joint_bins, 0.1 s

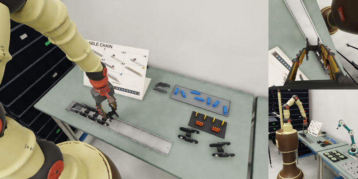R joints -10 -2 43 117 1 22 -56, 391 70 113, 0 1 -100, -91 42 1, 57. Torso joints 313. Base. Camera 37 -313 824, 56 35 -75, 45 -89 -8

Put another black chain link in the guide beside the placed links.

130 128 130 129 129 126 106 87 128 128 128 128
